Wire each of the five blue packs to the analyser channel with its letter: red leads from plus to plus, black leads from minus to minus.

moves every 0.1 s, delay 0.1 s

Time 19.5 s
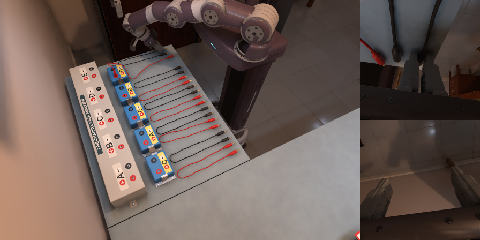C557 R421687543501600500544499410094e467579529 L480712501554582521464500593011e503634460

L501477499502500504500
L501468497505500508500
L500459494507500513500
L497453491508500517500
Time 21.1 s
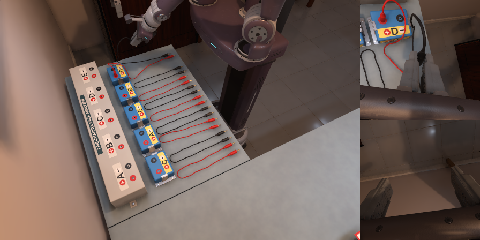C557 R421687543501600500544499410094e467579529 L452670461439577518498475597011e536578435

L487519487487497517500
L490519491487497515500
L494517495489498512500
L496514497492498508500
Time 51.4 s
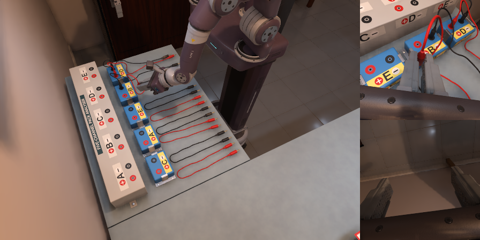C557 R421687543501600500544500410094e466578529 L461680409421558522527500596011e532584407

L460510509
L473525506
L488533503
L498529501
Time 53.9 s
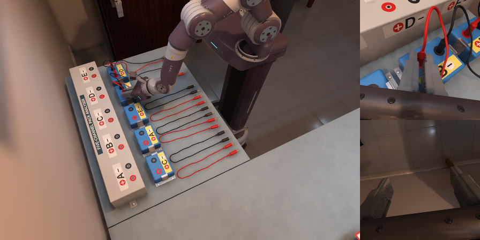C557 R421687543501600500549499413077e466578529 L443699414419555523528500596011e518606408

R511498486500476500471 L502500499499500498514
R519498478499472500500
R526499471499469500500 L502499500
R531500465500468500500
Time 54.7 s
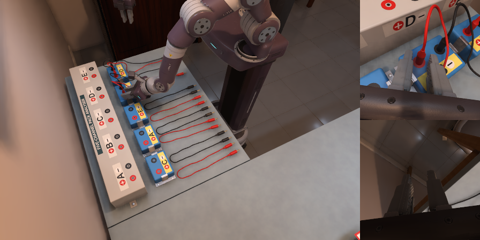C557 R440687520502600499598498480025e472568516 L443700413421558522528500596025e518604408

R536503459499476500500 L515487496
R536503458499477500500 L521481494
R536503458499477499500 L527477492500500499500
R536504458499477499500 L533477488499500495500
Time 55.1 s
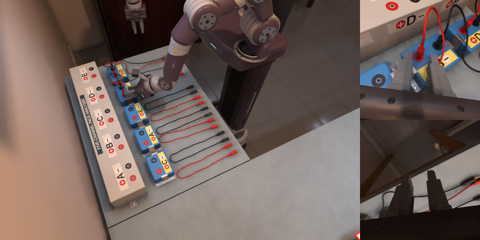C557 R455689502502600500598498518025e476565504 L449694412421558522527501596025e522598408

R536504458498478499500 L539478485498500490500
R536504459498478499500 L544481483497500489500
R536504459499478499500 L547484481497500491500
R535503458499478499500 L548487480498501492500
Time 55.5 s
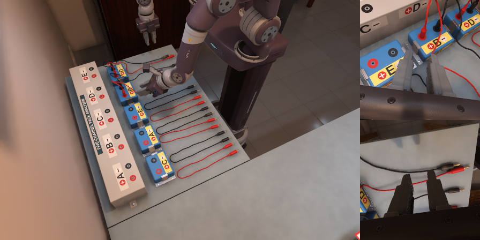C557 R471691484503600499586498550025e482565489 L466685406428567520527500596025e533583406

R534503458499478500500 L548488480498501492500
R535504457498478499500 L548488479498500493500
R534504457498477499500 L548489480499500493500
R534504458498476499500 L548489480498500493500
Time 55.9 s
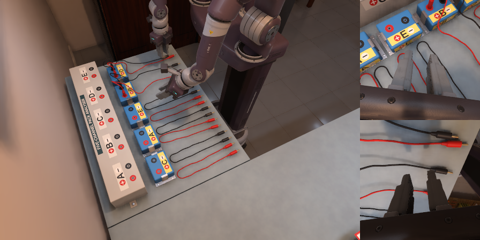C557 R487694466504600500564497577025e493567474 L487679396436575518527501596025e545572402

R534505458499475499500 L547490480498500493500
R535505457499473499500 L548490480498501493500
R534506457498472498500 L548490479498501493500
R533506459498470498500 L549490479498500493500
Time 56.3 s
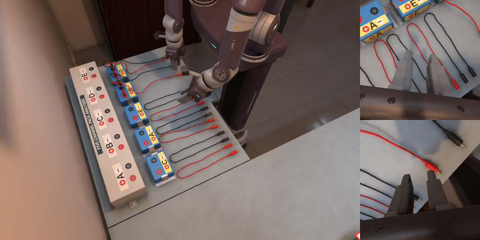C557 R503697448504600501530497595025e506571460 L508675387443581516527501596025e556564399

R532507462499468499500 L549491480498500492500
R527507469499469499500 L548491480498500492500
R520507476498472498500 L545491480498500491500
R513506484498476498500 L538493484498500491500
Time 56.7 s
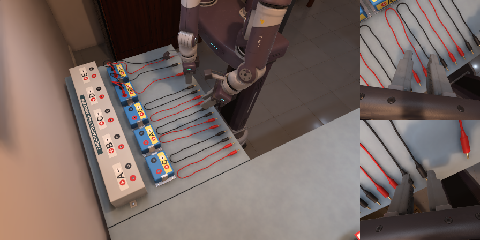C557 R516700433504600503483498598025e518576451 L530671378451586513527501596025e565558397

R508505490499480499500 L531494487497500491500
R504505495499481499500 L523496490497501491500
R502505498499482499500 L516497493498501491500
R501503499499489500500 L509498496498500494500
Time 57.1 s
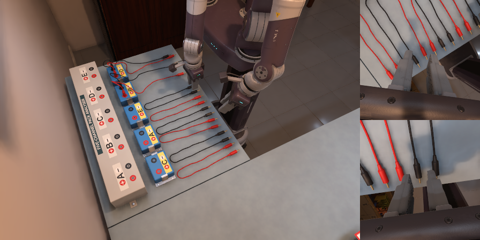C557 R520703428505600504451499587025e521580448 L544668372462592510528501596025e569554398

hold
R500499501 L501499501
hold
hold
hold
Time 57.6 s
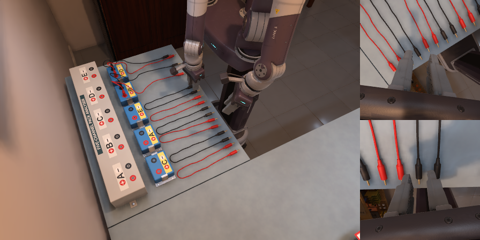C557 R521704427505600503442500582025e521580448 L546668371467594509528501596025e569553399

L499499502
R500499502 L499499503
hold
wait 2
R501504501504502493497
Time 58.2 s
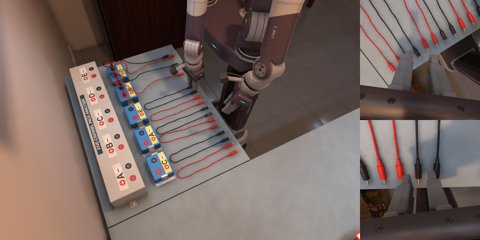C557 R521704428505600503443500582025e521580448 L546668371467594509528501596025e569553399

R502508501508504487500
R502508500509505484500
R501508500508505484500
R501508500508505484500
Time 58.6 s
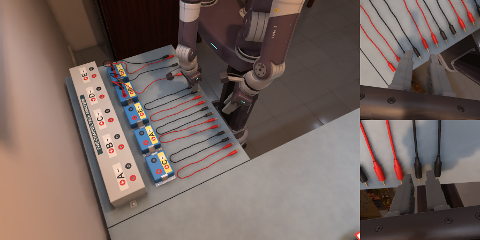C557 R521707428521597513447500585022e515586446 L546668371467594509528501596025e569553399

R501507501509505484500
R501507501509505485500
R501507501508505486500
R500507501504503491500
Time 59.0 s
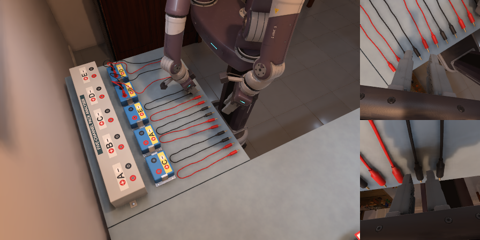C557 R522710427544587523454500589022e506597442 L546668371467594509528501596025e569553399

R500507501
R501505501
R501502501500500500478
hold
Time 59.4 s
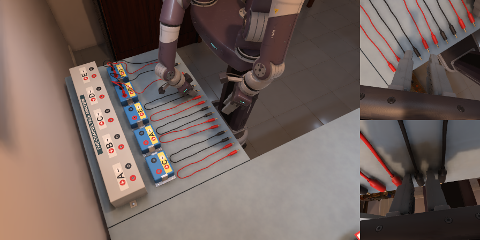C557 R522713427552582525456500590022e503603441 L546668371467594509528501596025e569553399

R501501501
hold
R501500501
R501495501
R501488501499500501500 L500499502
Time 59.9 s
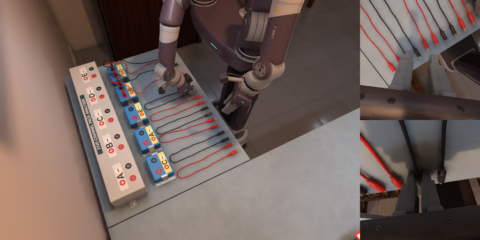C557 R522713427552581526456500590011e503604441 L546668371467594509528501596025e569553399

R500479501498500504500
R499471501497501508500
R497462500496501512500
R494455497496501514500 L501499501500500500500
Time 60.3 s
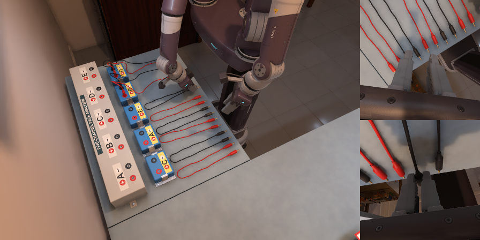C557 R521705427547586522457500590011e505593444 L546668371467594509528500596025e569553399

R490452494495502517500
R485452492494502519500
R478454489493502521500
R472457485493502523500
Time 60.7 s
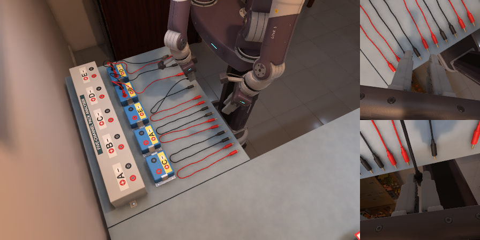C557 R517685424524596513460498592011e514572455 L546668371467594509528500596025e569553399

R465463482492503526500
R458470478491503529500
R453481475490504531500
R450491473489504532500
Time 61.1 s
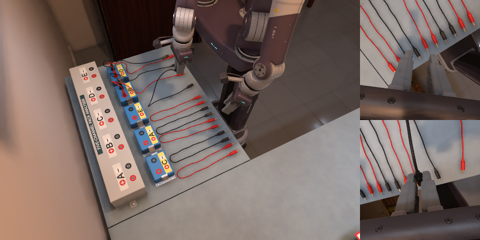C557 R502669416487599500465495593011e520561463 L546668371467594509528500596025e569553399

R455502476489503530500
R461510480490502527500
R469515484490502524500
R476519488491502521500e503532479
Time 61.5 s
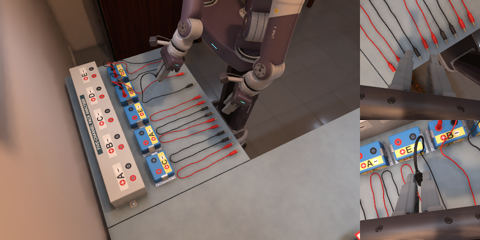C557 R482669406447584488472496596011e521568458 L546668371467594509528500596025e569553399

R483520491493502518500
R487521494494501516500
R491518497495500513500
R495514499496500509500
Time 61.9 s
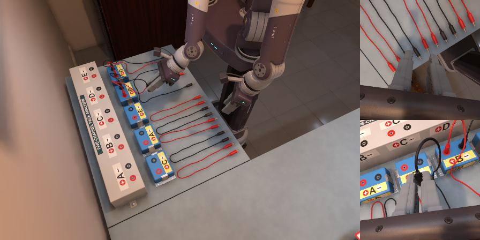C557 R474678401426565482475499597011e522582450 L546668371467594509528500596025e569553399

R498508501498501505500 L500499502
R499502501
hold
hold
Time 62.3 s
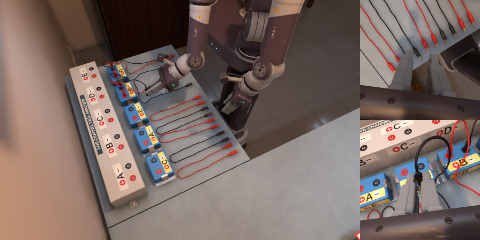C557 R473682401421558480476500597011e523589447 L546668371467594509528500596025e569553399

R488489498
R474480495
R466486492
R463500491
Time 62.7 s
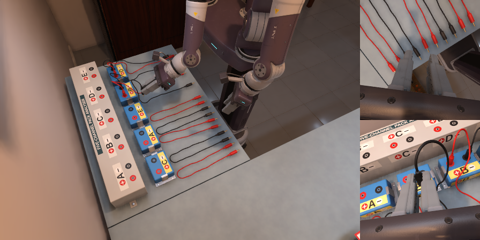C557 R467678399421558480476500597011e520586448 L546668371467594509528500596025e569553399

R470517493
R481530495
R491532498
R498527500
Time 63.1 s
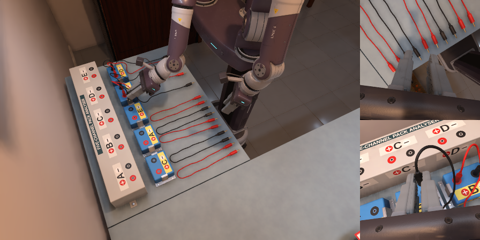C557 R454684395421558481476500597011e512594445 L546668371467594509528500596025e569553399

R501521501
R501516502
R501508502
R501502501
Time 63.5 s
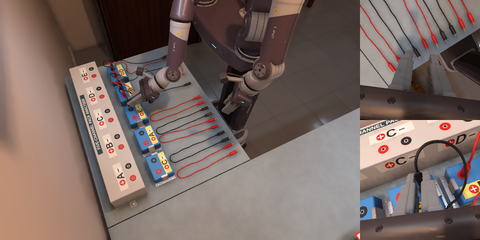C557 R453694395421558481476500597011e511603443 L546668371467594509528500596025e569553399

hold
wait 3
R501499502
hold
hold
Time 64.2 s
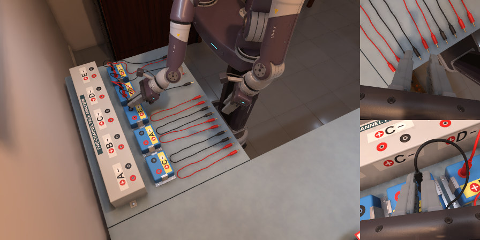C557 R453695395421558480476500597011e511603443 L546668371467594509528500596025e569553399

hold
R501503502
R501508502
R501509501
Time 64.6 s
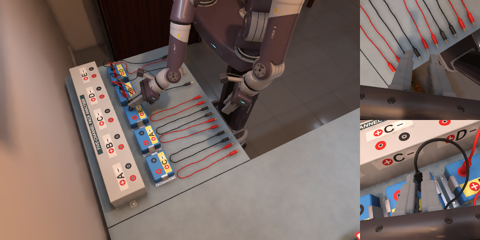C557 R454696396421558480476500597011e511604443 L546668371467594509528500596025e569553399

R500509501
R500510501
R500512501
R500515501
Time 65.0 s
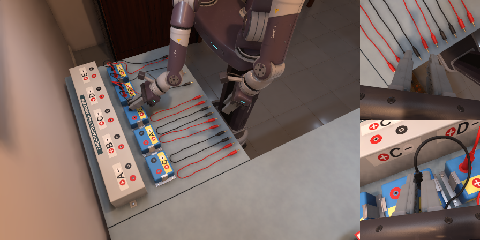C557 R454700396420557480476500597011e511608442 L546668371467594509528500596025e569553399

R500515501
R500516502
hold
R501516502
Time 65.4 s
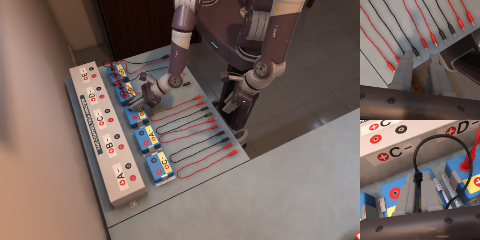C557 R454700395418554480477501597011e511611441 L546667372467594509528501596025e569553398

hold
hold
R501518502
R500520502
R500520502
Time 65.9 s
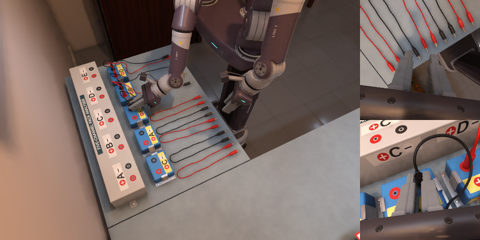C557 R454701395418553480477501597012e511611441 L546667372467594509528501596025e569553398

hold
hold
R501510501
R501502501
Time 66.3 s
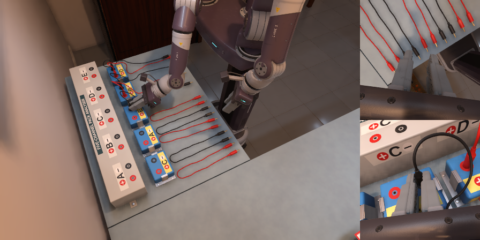C557 R454701395418553480477501597011e511612441 L546667372467594509528501596025e569553398

R501500501
R501500501500499497514
hold
hold
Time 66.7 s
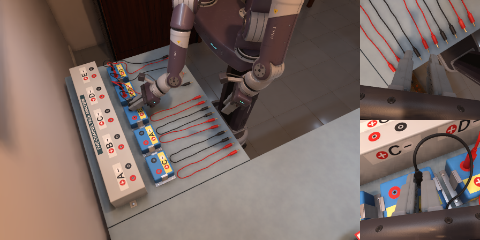C557 R454701395420557480476500597022e511609442 L546668371467594509528500596025e569553399

R500499502500500500500
R502498502
R509492503
R516485505
